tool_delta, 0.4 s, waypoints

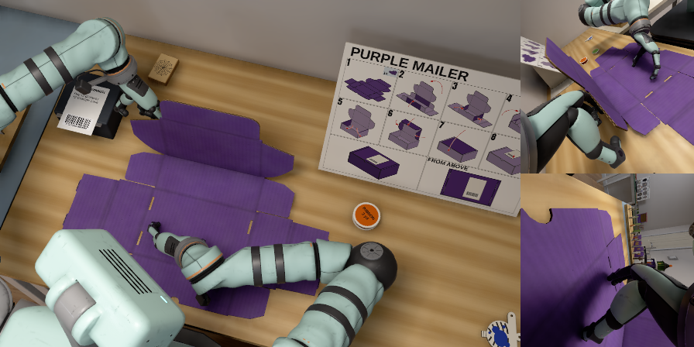R -179 1334 434, 13 83 53, -96 -3 29, 81, tips 11 -8 102, 18 88 104, 3 90 105. L -258 1227 643, -25 95 -17, -93 -19 30, 29, tips 13 -10 91, 13 -68 91, 5 -37 63. Base. Camera 1346, -1 92 39, 100 1 0

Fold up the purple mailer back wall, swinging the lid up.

R502498510503501500489t507502500i504486503 L489494506503493532499t500500500i500499500m500500501
